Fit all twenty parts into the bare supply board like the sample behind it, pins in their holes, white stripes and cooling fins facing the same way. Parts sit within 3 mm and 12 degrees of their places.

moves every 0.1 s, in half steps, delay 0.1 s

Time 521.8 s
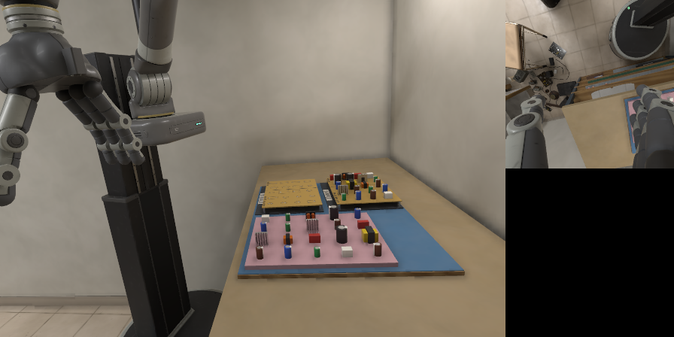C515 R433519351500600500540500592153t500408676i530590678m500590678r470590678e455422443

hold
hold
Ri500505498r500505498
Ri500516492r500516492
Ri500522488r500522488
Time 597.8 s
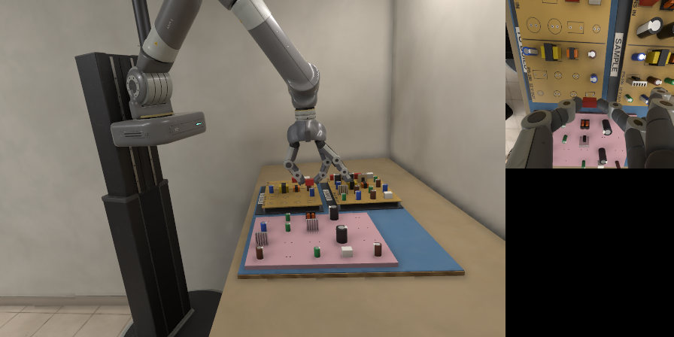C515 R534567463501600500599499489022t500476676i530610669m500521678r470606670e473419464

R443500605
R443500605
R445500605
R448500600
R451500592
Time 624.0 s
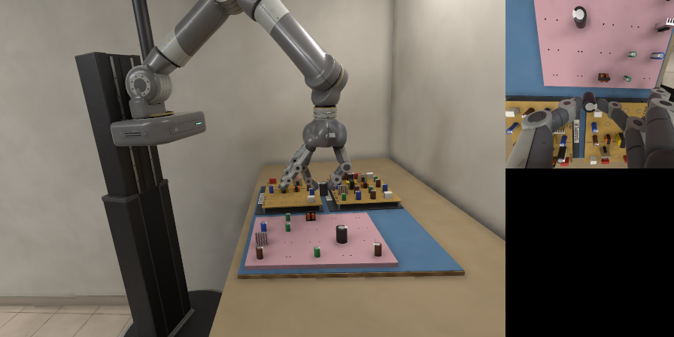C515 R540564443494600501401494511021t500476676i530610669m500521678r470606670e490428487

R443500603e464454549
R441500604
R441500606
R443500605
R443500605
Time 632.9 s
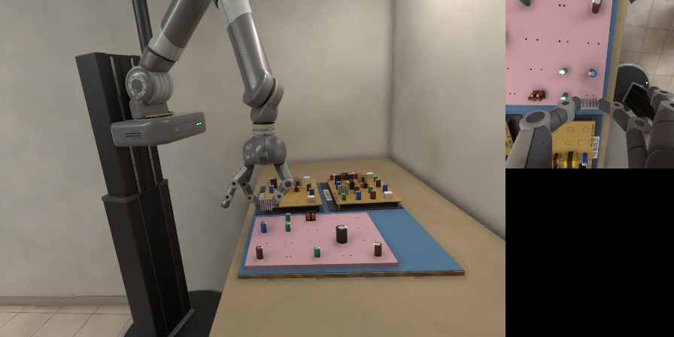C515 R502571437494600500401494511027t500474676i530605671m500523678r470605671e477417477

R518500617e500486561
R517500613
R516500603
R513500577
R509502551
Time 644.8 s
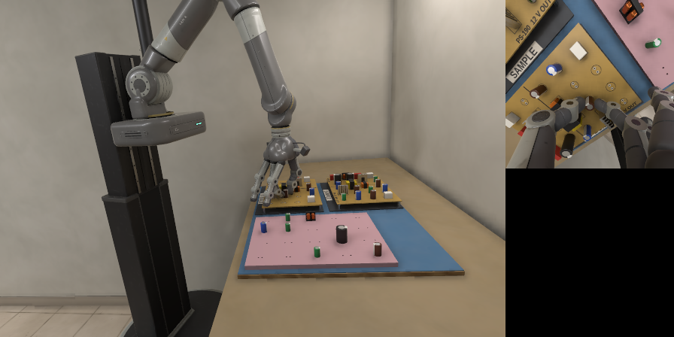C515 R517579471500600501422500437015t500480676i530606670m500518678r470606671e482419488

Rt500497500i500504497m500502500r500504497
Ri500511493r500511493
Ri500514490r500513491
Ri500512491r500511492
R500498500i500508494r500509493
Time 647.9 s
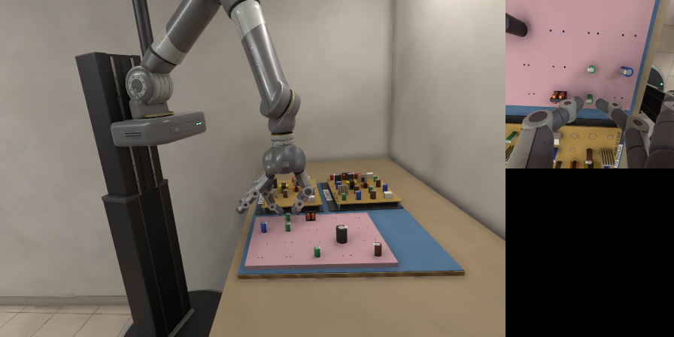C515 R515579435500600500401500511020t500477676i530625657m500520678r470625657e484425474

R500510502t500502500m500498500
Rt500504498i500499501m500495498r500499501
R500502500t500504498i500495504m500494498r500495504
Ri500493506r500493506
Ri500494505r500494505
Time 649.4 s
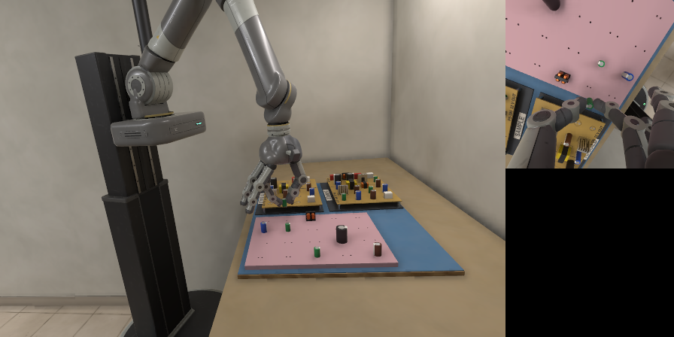C515 R513572439500600500406500465009t500483675i530606670m500515678r470606670e477418474

R487500529500400502500
R487500529502402502500e476490476
R489500528502402500500e473492474
R488500526502402500500e478492477
R489500528500402500500e481494481
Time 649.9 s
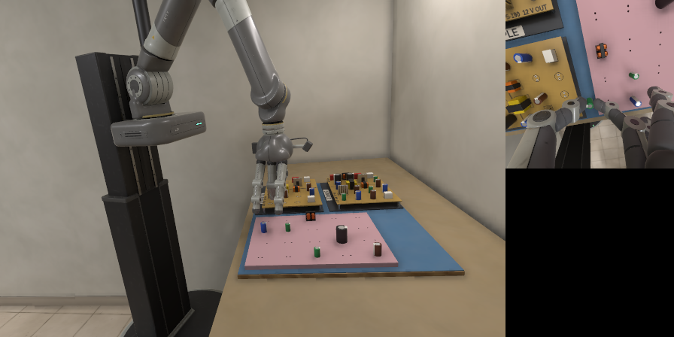C515 R510572447500600500474500403009t500483675i530605671m500515678r470606671e471415469

R489500528500402500500
R489500528502402500500
R487500529502402500500
R487500529500402500500
R487500529500404500500
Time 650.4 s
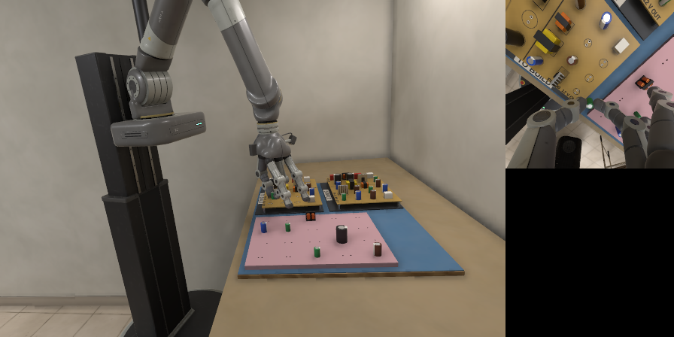C515 R507572454500600500563500423009t500483675i530605671m500515678r470605671e466414464

R490500524500414500500
R491502520500428500500
R494510513500452500500
R495518507500478502500
R498518502500492502500
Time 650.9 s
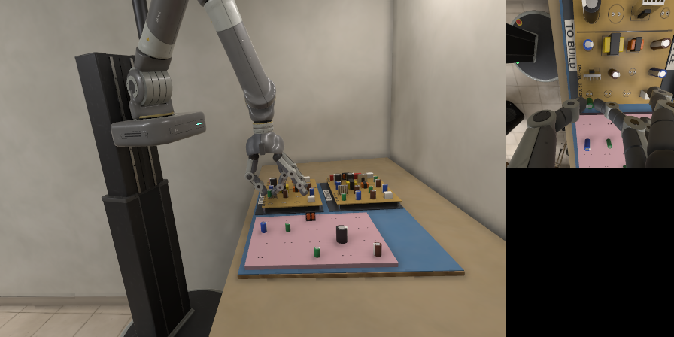C515 R504573460501600500599499485009t500483675i530605671m500515678r470605671e464414462

R500514500
R500508500
R500502500
hold
hold
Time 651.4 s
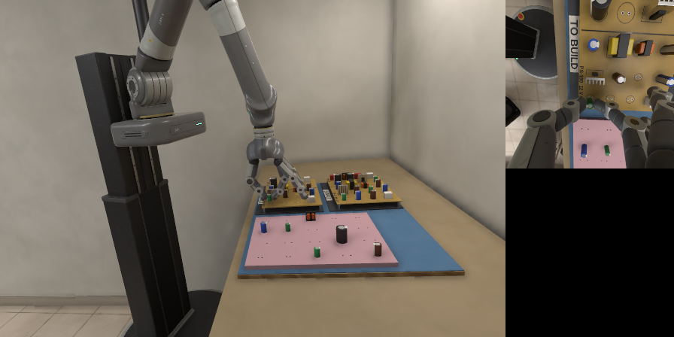C515 R504576461500600500599500489009t500483675i530605671m500515678r470605671e467416461

hold
R502504502
R502506502
R502508500
R500508500
hold
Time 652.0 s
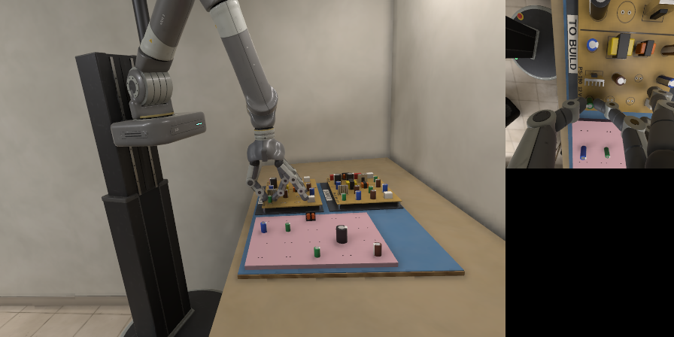C515 R504578461500600500599500489009t500483675i530605671m500515678r470605671e468417461

hold
hold
hold
hold
R500504500
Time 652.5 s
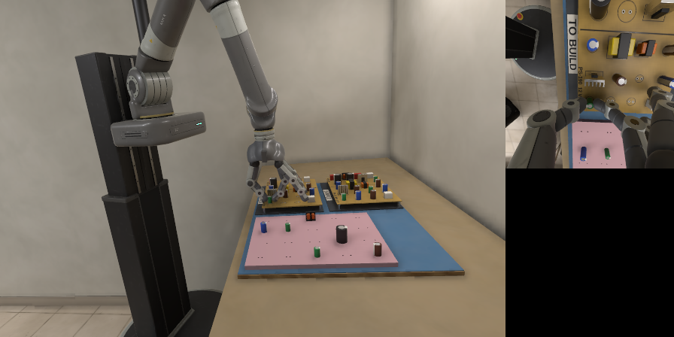C515 R504578461500600500599500489009t500483675i530605671m500515678r470605671e468417461

R500506500t500502499m500495498
Rt500501500m500498500
Rt500499500m500501500
Rt500498500m500502500
Rt500497500m500503500
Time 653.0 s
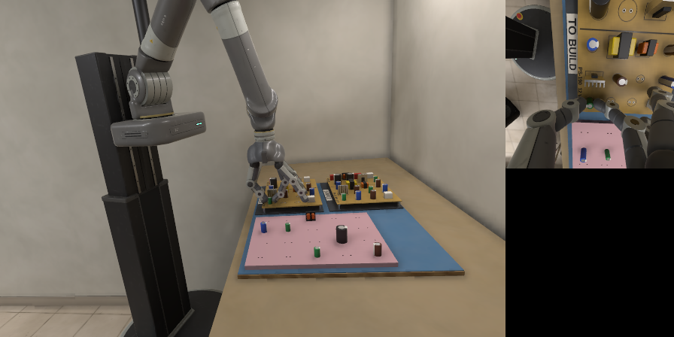C515 R504579461500600500599500489011t500482676i530605671m500516678r470605671e469418461

Rt500497500m500503500
Ri500503498r500503498
Ri500511493r500511493
Rt500499500i500515490r500514490
Ri500513490r500513490
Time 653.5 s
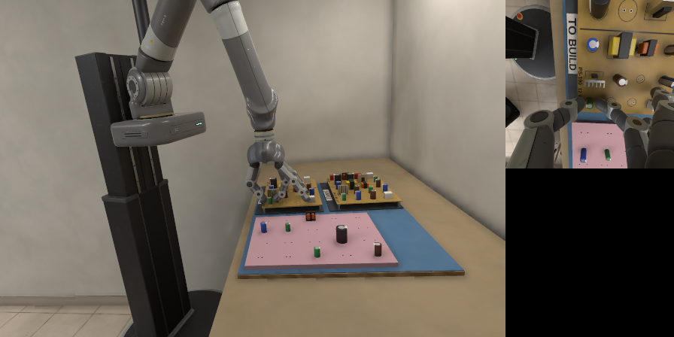C515 R504579461500600500599500489017t500479676i530612667m500519678r470612667e469418461

Rt500499500i500508493r500509493
R500490500i500505496r500506495
R500480498500498498500i500503497
R499474492i500505496
R495472485500494500500t500497500m500503500
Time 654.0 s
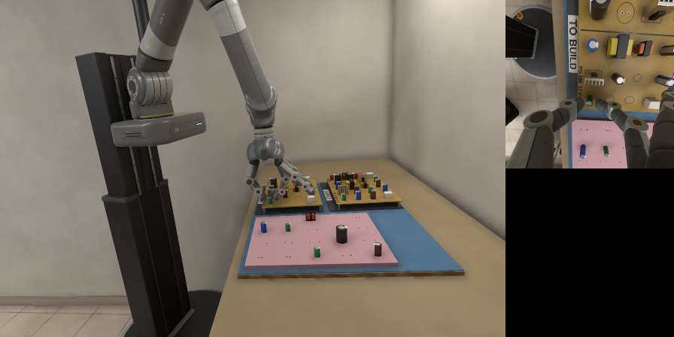C515 R504575460501600500599499490018t500478676i530622659m500520678r470624657e465415461

R493482461500484500500
R488494431502474498500t500498500
R484500405501464496500e444516420
R481500390501458494500e431520415
R481500390501458494500
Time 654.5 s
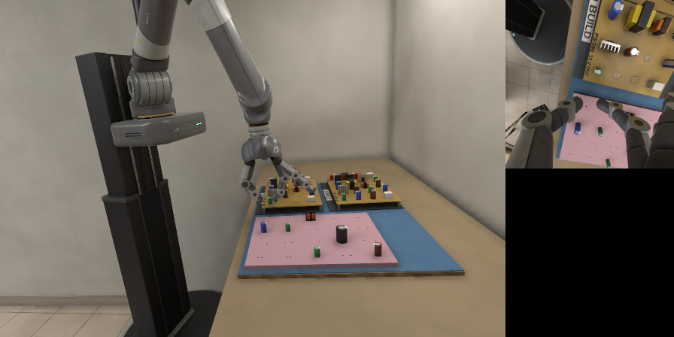C515 R502573443503600500599497513024t500476676i530624657m500522678r470624657e456415451

R482500398501462494500
R486500421501472496500
R491500449502480498500
R496500476
R499500494
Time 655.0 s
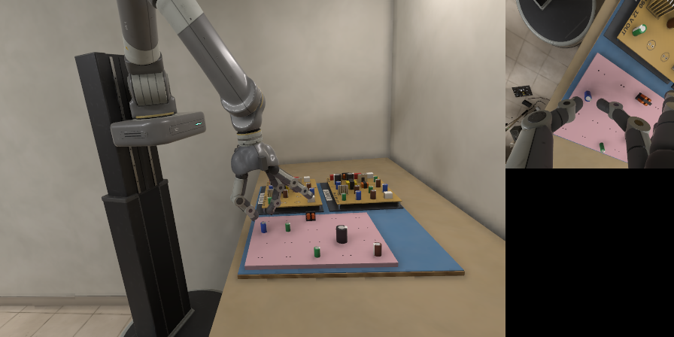C515 R498573422506600504591493540024t500476676i530624657m500522678r470624657e440422434

hold
hold
hold
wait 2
R500510500
R500522500
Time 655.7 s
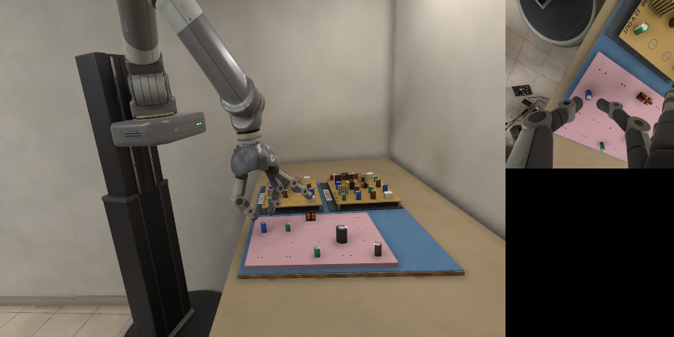C515 R498573422506600503591493540024t500476676i530624657m500522678r470624657e440422434

R500530500
R500534502t500504500m500496500
R500528500t500505500m500495500
R500518500t500505500m500495500
R500508500t500505500m500495500
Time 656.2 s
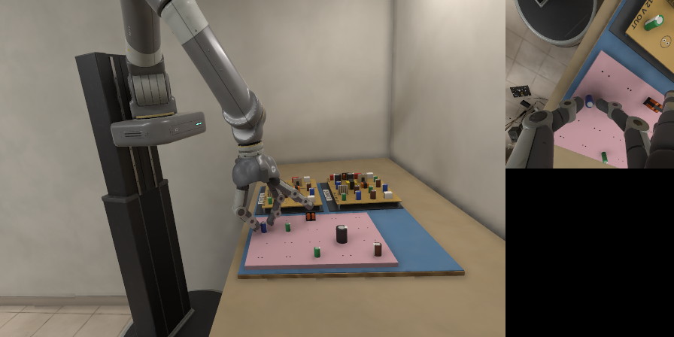C515 R498580422506600503591493540018t500478676i530624657m500520678r470624657e444427431

R500504500t500503499i500498501m500495498r500498501
Rt500503499i500495505m500494498r500494505
Rt500504498i500493506m500493497r500493506
Ri500492506m500494498r500492506
Rt500504499i500492506r500492506
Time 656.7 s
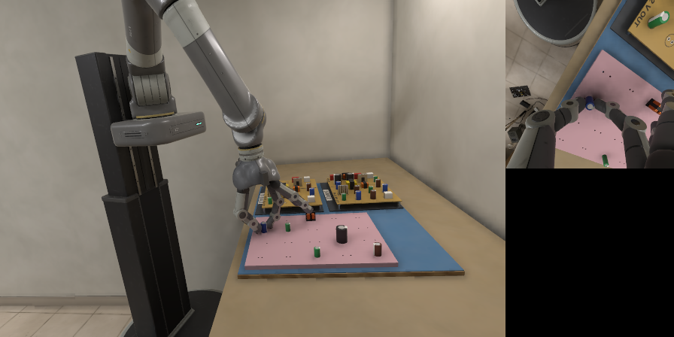C515 R498582422506600503591493540012t500481676i530620661m500517678r470620661e444428431

R500498500i500493505r500492506
R500488500i500492505r500492505
R500478502
R501468504500504500500
R503468508500516500500i500498501r500498501
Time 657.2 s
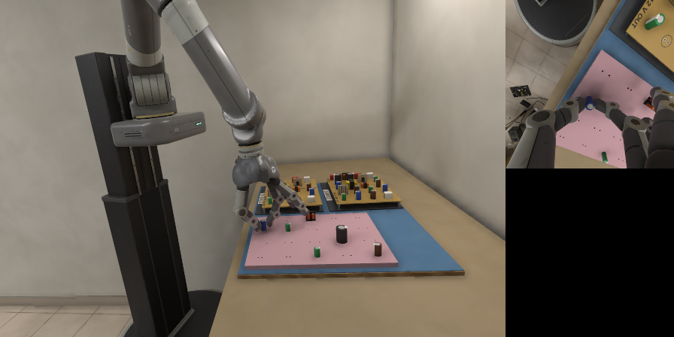C515 R498579422506600503591493540012t500481676i530608669m500517678r470607670e443426432

R507478517500538500500
R513492526500562500500
R516500534500578500500
R517500538500586500500
R517498540500592500500
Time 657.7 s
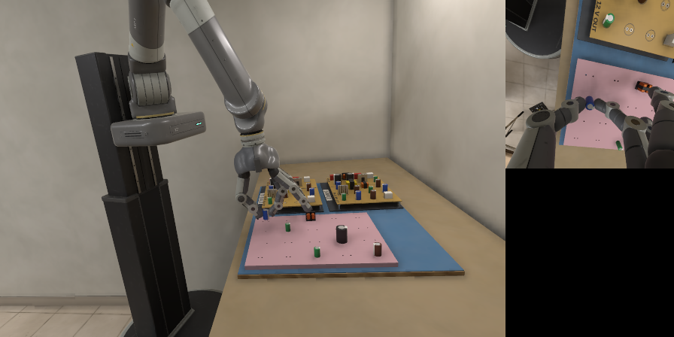C515 R501575428507600499599493488012t500481676i530606670m500517678r470605671e453418445

R517500542500598500500
R520500543500600500500
R520500543500600502500e552492568
R519500541500600502500
R519500541500598500500
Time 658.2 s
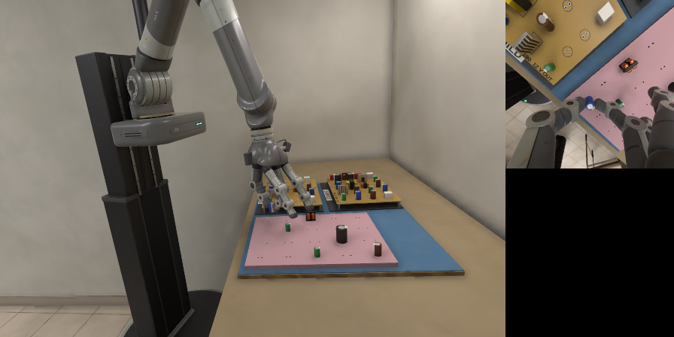C515 R505575439504600495557493418012t500481676i530606670m500517678r470605671e465416460

R520498543500598500500
R520500543500600500500
R519500541498600500500
R519500541498598500500
R519500541500596500500
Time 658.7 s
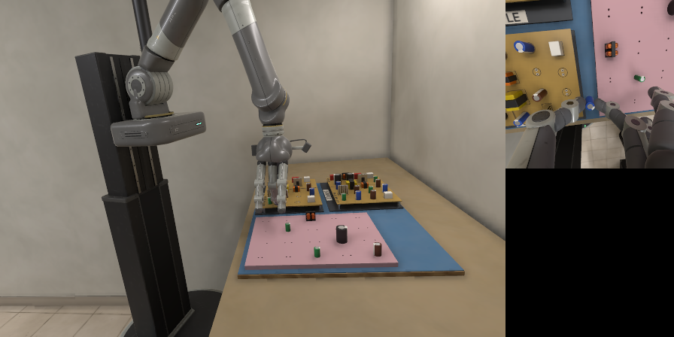C515 R510575450498600494465493406012t500481676i530606670m500517678r470605671e477416479

R519500537500590500500e522510547
R515500530500572500500
R510500521500552500500
R504502511500528500500
R501504504500510500500
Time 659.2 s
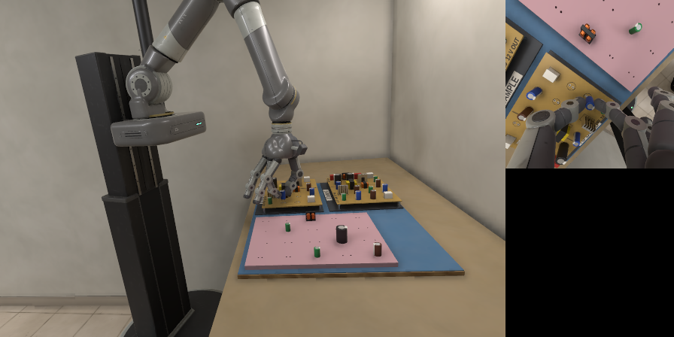C515 R515575459494600497411493456012t500481676i530606670m500517678r470605671e482419491

R500506500
R500506500
hold
R500500500500500500500
hold
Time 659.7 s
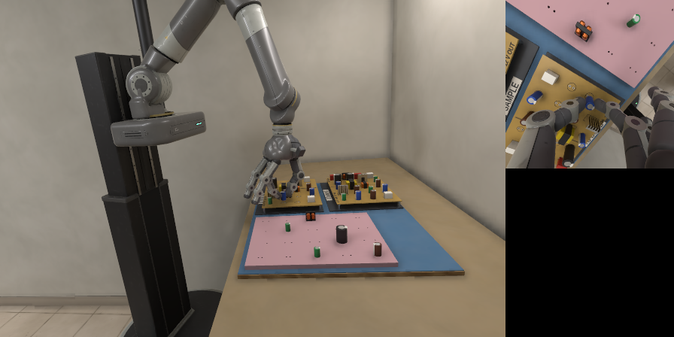C515 R515576460494600497409493460012t500481676i530606670m500517678r470605671e483420492

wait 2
R498504500
R498508498
R500508498
R500506500
R500504500
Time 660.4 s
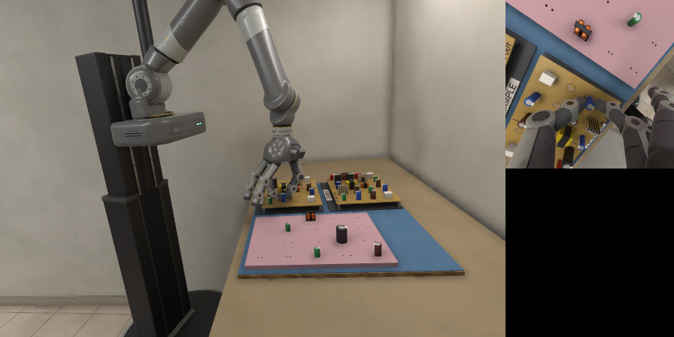C515 R515577460494600497409493460012t500481676i530606670m500517678r470605671e484420491

R500502500
hold
hold
hold
R500502500
R500506500t500503499m500496499
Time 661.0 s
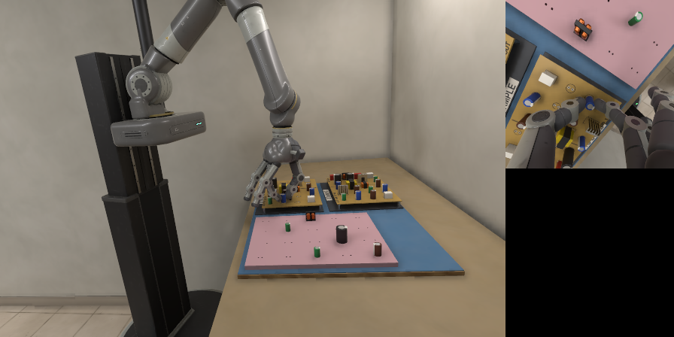C515 R515578460494600497409493460012t500481676i530606670m500517678r470605671e485421491

R500506500t500501500m500499500
Rt500499500m500501500
Rt500497500m500502500
Rt500496500m500503500
hold
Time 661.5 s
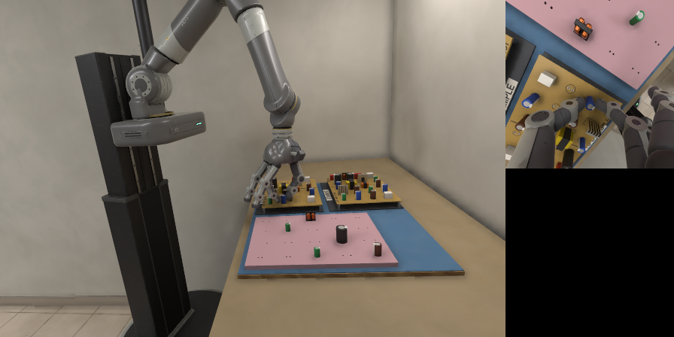C515 R515579460494600497409493460016t500480676i530606670m500519678r470605671e485421491

Ri500505497r500505497
Ri500512492r500512492
Rt500499500i500513491m500501500r500513491
Ri500511491r500512491
R500498500i500508494r500508493
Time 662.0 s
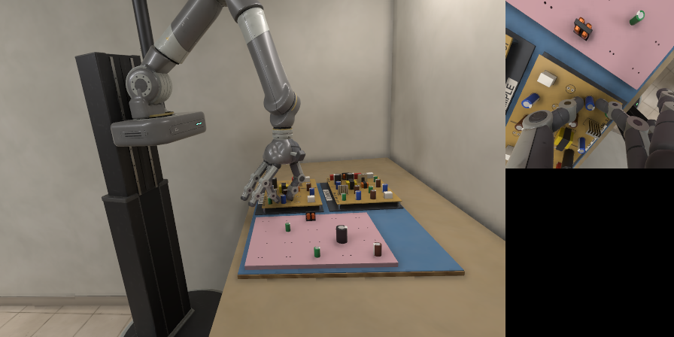C515 R515579460494600497409493460021t500477676i530618663m500521678r470617663e485421491

R500488500r500506495
R500478500i500503498
R500470498
R499468494
R502480477502496500500
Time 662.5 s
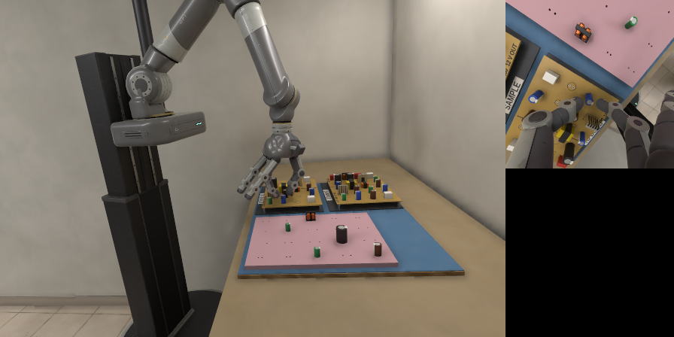C515 R515573459494600497409493460022t500477676i530625657m500521678r470624657e482418493

R508492452502490500500
R512500419502484498500
R517502396502478498500
R517500384502474498500
R517500377501474496500
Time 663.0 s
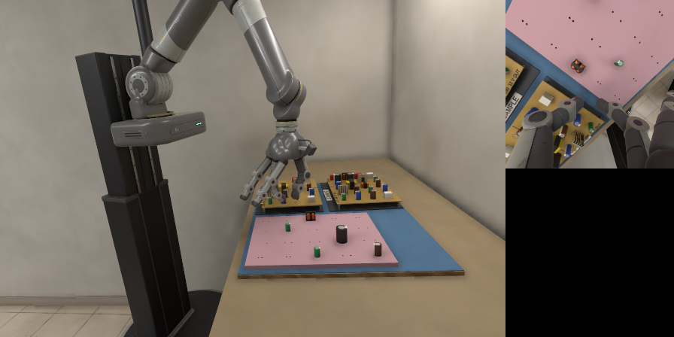C515 R518572440495600498415495447022t500477676i530625657m500521678r470624657e481420482

R517500377501474496500
R518500379502474498500
R520500379502476498500e488538417
R518500381501476496500e484542418
R514500390501478496500
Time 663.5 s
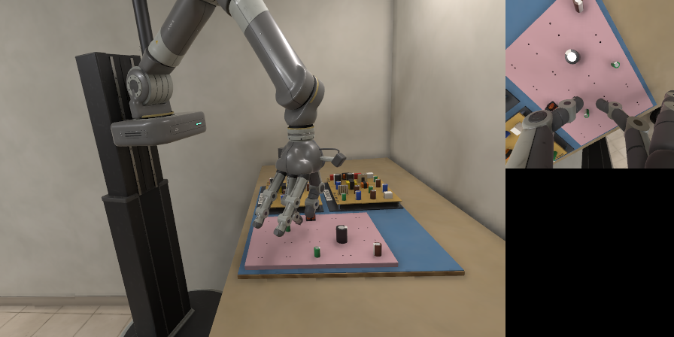C515 R523572406498600499431498428022t500477676i530625657m500521678r470624657e480429459

R513500411502482498500
R510500441502488498500
R505504471500494498500
R500506490
R502504500
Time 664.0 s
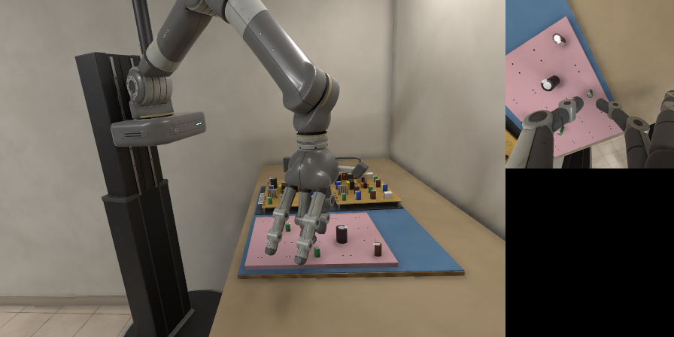C515 R525573389500600501441500420022t500477676i530625657m500521678r470624657e478439446

hold
hold
R498500500
hold
R500500500
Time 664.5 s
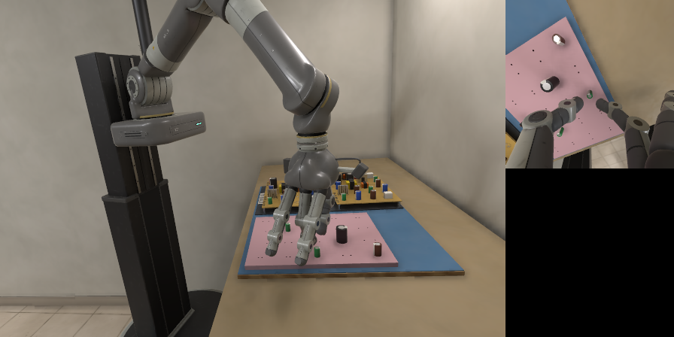C515 R525573389500600500441500420022t500477676i530625657m500521678r470624657e478439446

hold
R500502500500498500500
R500510500
R500522500
R500532500
R500536500t500505500m500495500
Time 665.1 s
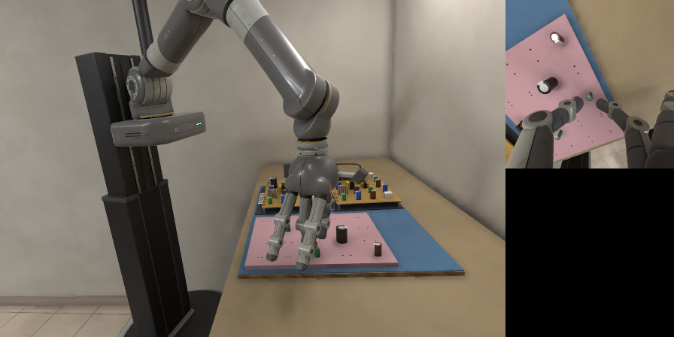C515 R525576389500600500441500419022t500477676i530625657m500521678r470624657e478441445

R500528500m500494500
R500518500t500505500
R500508500m500498500
R498506500t500504499i500499501m500494498r500498502
Rt500504498i500495504m500493497r500494505
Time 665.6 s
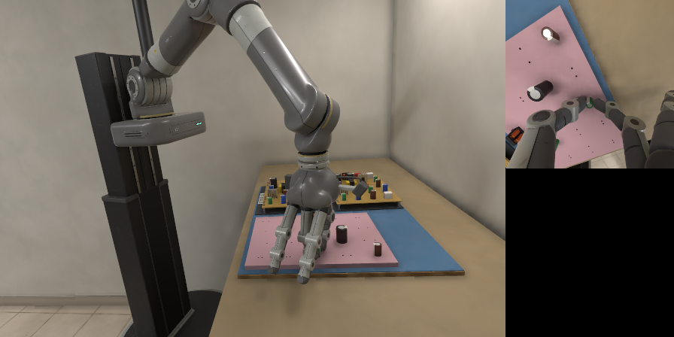C515 R526582389500600500441500419012t500482676i530625657m500516678r470624657e480445444

Rt500504498i500493506r500493506
Ri500493506m500494498r500492506
Ri500492506r500492506
R500498502i500495504r500492506
R500488502r500493505
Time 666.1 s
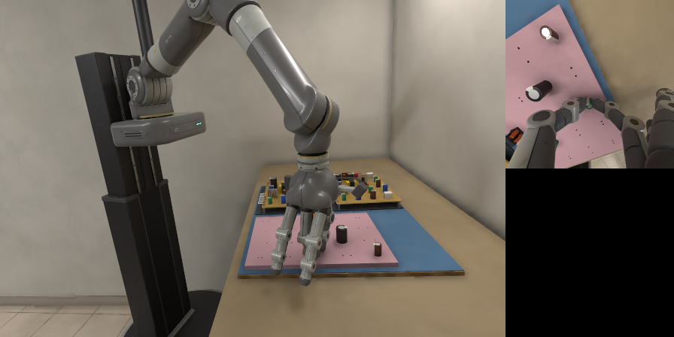C515 R525582389500600500441500419009t500483675i530614666m500515678r470613666e480445444

R500476502i500497502r500493504
R501458506i500499500r500495503
R501450516
R502464546i500498501
R503486575i500494504
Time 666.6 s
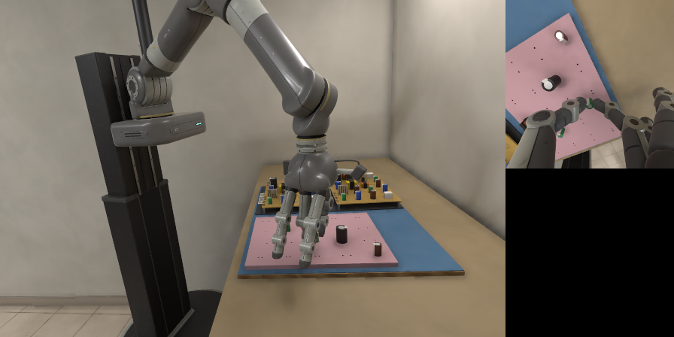C515 R526573392500600500441500419009t500483675i530612667m500515678r470606670e478439447

R503496599
R503498613
R503500621
R502500619
R504500619e504470556
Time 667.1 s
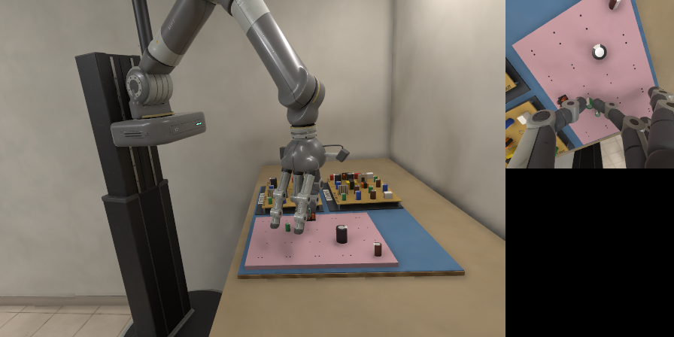C515 R526572421500600500441500419009t500483675i530606671m500515678r470606671e480428462

R504500619
R502500619
R504500619
R504500615
R502498607
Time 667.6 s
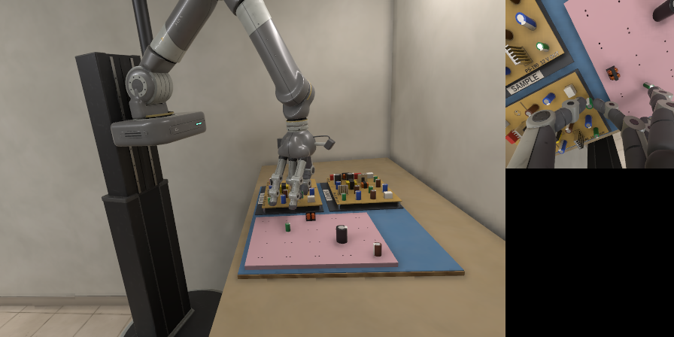C515 R527572454500600500441500419009t500483675i530606671m500515678r470606671e481420479

R500500581
R501502555
R502512526
R501518508
R500518502
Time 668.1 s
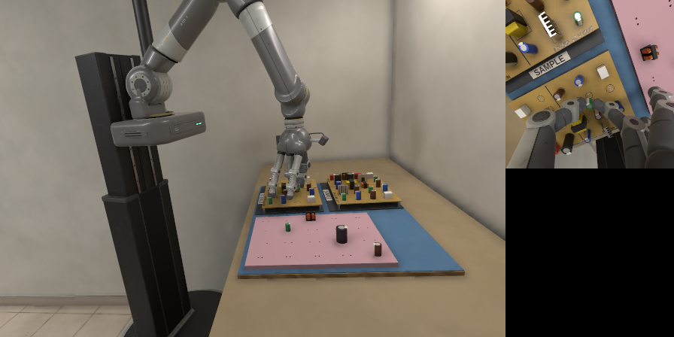C515 R528574470500600500441500419009t500483675i530606671m500515678r470606671e483419491

R500512500
R500506500
hold
hold
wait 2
R500496500500504500500
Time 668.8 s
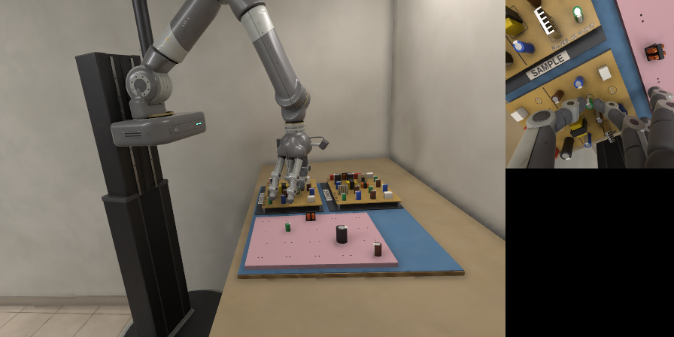C515 R528576470500600500441500419009t500483675i530606671m500515678r470606671e484421490

R500494500498510502500
R502494500494516503500
R502496500494518503500
R500502500496512503500
R500506498498506502500
